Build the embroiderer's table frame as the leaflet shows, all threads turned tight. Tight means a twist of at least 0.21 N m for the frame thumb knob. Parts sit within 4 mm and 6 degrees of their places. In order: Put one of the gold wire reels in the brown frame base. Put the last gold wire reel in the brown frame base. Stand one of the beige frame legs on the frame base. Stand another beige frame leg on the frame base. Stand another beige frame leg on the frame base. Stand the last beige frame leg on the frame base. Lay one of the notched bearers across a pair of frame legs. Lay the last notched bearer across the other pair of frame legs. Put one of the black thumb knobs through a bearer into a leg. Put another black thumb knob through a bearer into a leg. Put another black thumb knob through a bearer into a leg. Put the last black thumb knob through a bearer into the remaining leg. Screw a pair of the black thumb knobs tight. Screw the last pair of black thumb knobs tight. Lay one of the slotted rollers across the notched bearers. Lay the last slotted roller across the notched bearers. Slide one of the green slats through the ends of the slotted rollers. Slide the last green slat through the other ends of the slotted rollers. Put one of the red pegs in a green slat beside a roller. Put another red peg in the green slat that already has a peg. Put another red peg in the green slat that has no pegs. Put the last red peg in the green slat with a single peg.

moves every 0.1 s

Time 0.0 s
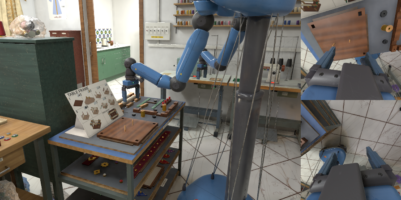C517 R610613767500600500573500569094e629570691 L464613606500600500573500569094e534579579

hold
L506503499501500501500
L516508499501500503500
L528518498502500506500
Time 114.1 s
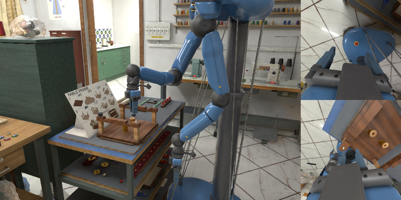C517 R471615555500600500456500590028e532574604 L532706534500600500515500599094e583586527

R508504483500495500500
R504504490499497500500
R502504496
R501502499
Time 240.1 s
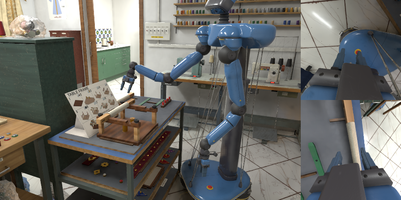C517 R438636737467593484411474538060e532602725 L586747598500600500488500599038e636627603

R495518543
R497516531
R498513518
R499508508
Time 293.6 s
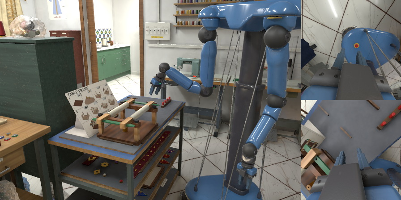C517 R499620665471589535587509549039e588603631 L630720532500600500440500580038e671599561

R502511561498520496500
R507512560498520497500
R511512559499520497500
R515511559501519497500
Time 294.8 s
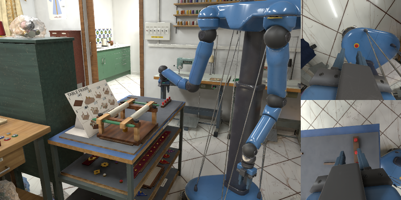C517 R529636738515589544595500469039e569600650 L630720532500600500440500580038e671599561

R528513529504510499500
R519512518503506499500
R510510510502503499500
R504506504
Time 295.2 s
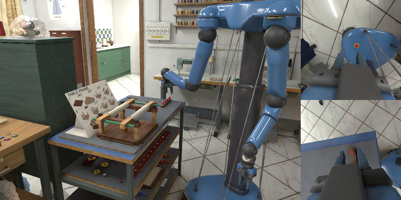C517 R537640745520587545592500461039e570600652 L630720532500600500440500580038e671599561

R502502501501501500500
R501501500
hold
hold
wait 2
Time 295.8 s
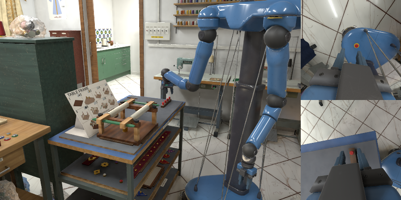C517 R537641745520587546592500460039e570600652 L630720532500600500440500580038e671599561

R500508500
R500516500
R500521499
R499521499
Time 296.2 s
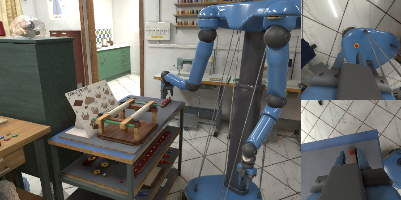C517 R537647745520587546592500460039e570600652 L630720532500600500440500580038e671599561

R500517500
R500512500
R500506500
R500502500
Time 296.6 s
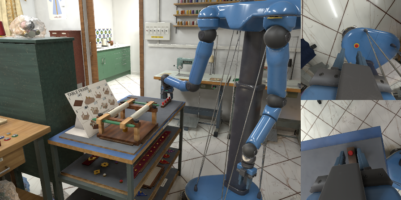C517 R537653745520587546592500460039e570600652 L630720532500600500440500580038e671599561

hold
R500499500500500500461
hold
hold
R500500500
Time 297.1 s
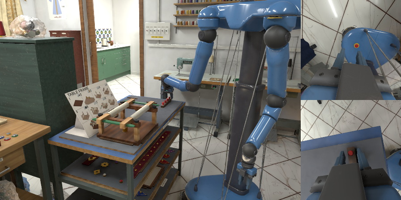C517 R537653745520587546592500460039e570600652 L630720532500600500440500580038e671599561

hold
hold
hold
hold
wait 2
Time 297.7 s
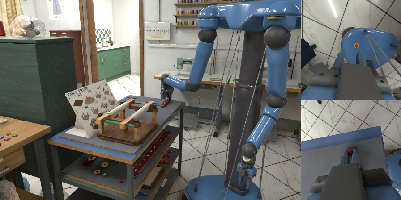C517 R537653745520587546592500460014e570600652 L630720532500600500440500580038e671599561

R500488500
R498477500
R489476498499498500500
R477479495498495500500
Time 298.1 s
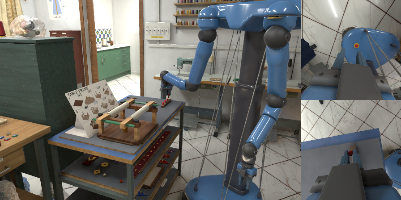C517 R533644744519587546593500463014e570600652 L630720532500600500440500580038e671599561

R461481490497492499500
R449482485496489499500
R442483480495487500500
R440485476495486500500
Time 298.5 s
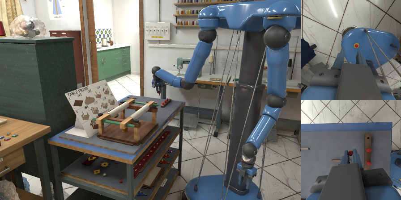C517 R514637738513589544597497477014e561597656 L630720532500600500440500580038e671599561

R440485472496486501500
R441486469496487501500
R443487466496487501500
R445487462497487501500
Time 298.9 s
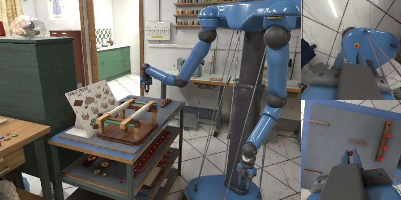C517 R484630722503592540600497500014e549593656 L630720532500600500440500580038e671599561

R447487459498487501500
R449488457498486501500
R452488454498486501500
R455488451498487501500
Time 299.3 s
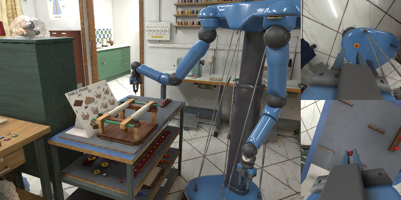C517 R462625702494593537598498521014e539589651 L630720532500600500440500580038e671599561

R458489449498488501500
R460489447499488501500
R463489445499487501500
R465489443499487502500
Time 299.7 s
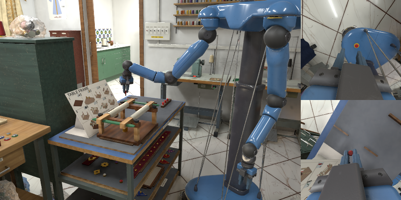C517 R446621681487593534593499537014e530584644 L630720532500600500440500580038e671599561

R469490441499487502500
R472490440500488501500
R475490439500488501500
R477490438500488502500
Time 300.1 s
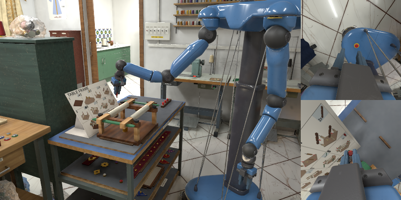C517 R433616654479593531584501554014e523580633 L630720532500600500440500580038e671599561

R481490437500488502500
R484490435501488502500
R487491435501488502500
R490492434501489502500
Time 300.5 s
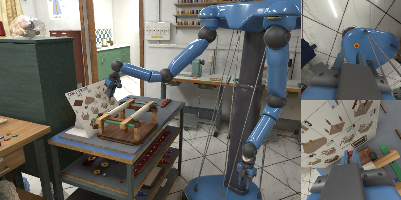C517 R426612625471592527572502569014e520576621 L630720532500600500440500580038e671599561

R493492434501489502500
R496492434501488502500
R500493434502489502500
R502494434502489503500
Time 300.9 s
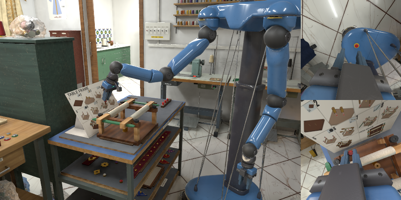C517 R424609595464590524560502580014e519571608 L630720532500600500440500580038e671599561

R505496435502489503500
R508497438502490502500
R509500444502491502500
R510503452502492502500
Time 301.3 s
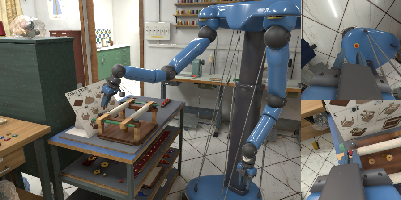C517 R428608565456587521545501589014e521566595 L630720532500600500440500580038e671599561

R509506463501494501500
R507508473501496501500
R505510484500497501500
R502509493
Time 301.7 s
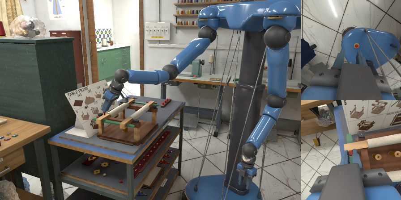C517 R430611555454586520540500592014e523564589 L630720532500600500440500580038e671599561

R501506497
R500502499
hold
hold
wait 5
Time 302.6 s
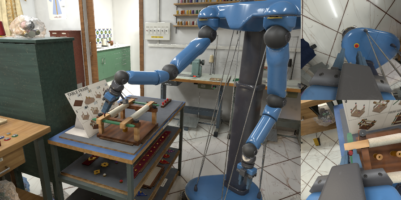C517 R430613554454587519540501592014e523564588 L630720532500600500440500580038e671599561

R500507500501500500500
R500514501
R500513500
R501510500
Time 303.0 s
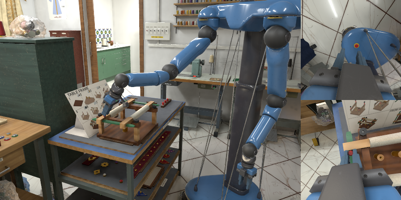C517 R430618554454586520540500592014e523564588 L630720532500600500440500580038e671599561

R501508500
R500509501
R500509501
R501510501
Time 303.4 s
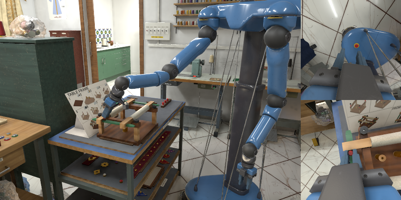C517 R430621554453586520540500592014e523563588 L630720532500600500440500580038e671599561

R501511500
R500510500
R500509501
R500508501
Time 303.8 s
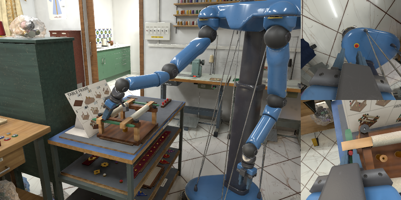C517 R430623554453586520540500592014e522563588 L630720532500600500440500580038e671599561

R500507501
hold
hold
R501503501
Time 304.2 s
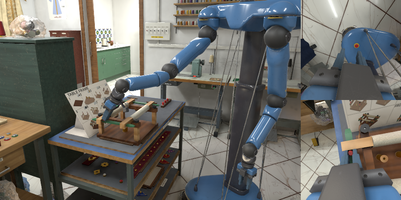C517 R430624554453586520540500592014e522563588 L630720532500600500440500580038e671599561

R501501501500500499517
hold
hold
hold
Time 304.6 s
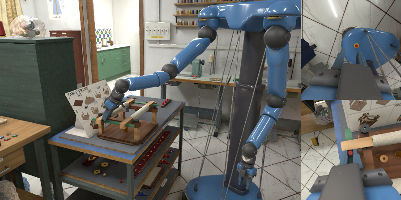C517 R430624554454586520540500592024e522563588 L630720532500600500440500580038e671599561

hold
hold
R500497499
R502488498
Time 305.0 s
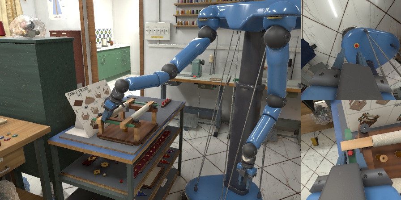C517 R430624554454586520540500592031e522563588 L630720532500600500440500580038e671599561

R505479499500500501500
R505477506
R502478515500502500500
R498484530499504499500
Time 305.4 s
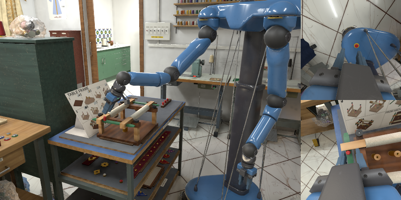C517 R432615557453586520541500591031e525568590 L630720532500600500440500580038e671599561

R495490542498505498500
R494495552497506498500
R495498558497507498500
R498501560498507498500
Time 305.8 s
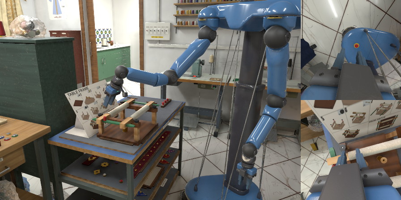C517 R430612582459589521550503587031e525575602 L630720532500600500440500580038e671599561

R500501560498507499500
R502502560497508499500
R504504560498508498503
R507505560498507498500
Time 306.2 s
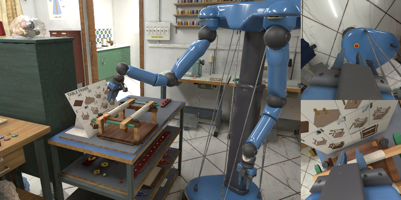C517 R431613606462590522558505581031e527581615 L630720532500600500440500580038e671599561

R510505559498507498500
R512505558498508498500
R514505557498508498500
R517506557498508499500
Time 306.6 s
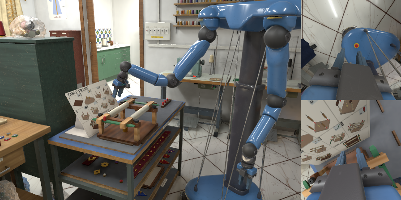C517 R437616635468592522568506573034e531586626 L630720532500600500440500580038e671599561

R520506556498508499500
R523506555498508498500
R525507554499508498500
R527507553499508498500
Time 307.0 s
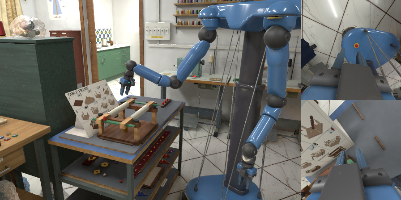C517 R447619660473593523577507563034e537590636 L630720532500600500440500580038e671599561

R530507551498509498500
R533508550498509498500
R535508548499509498500
R538508546499509498500
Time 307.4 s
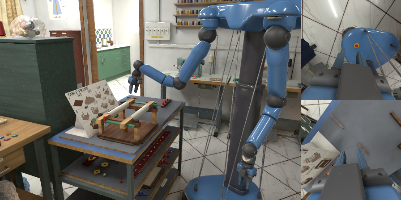C517 R462622682479595524585506552034e545594644 L630720532500600500440500580038e671599561

R540508544499509498503
R542508542499509498500
R544509540500509498500
R547510537500509498500
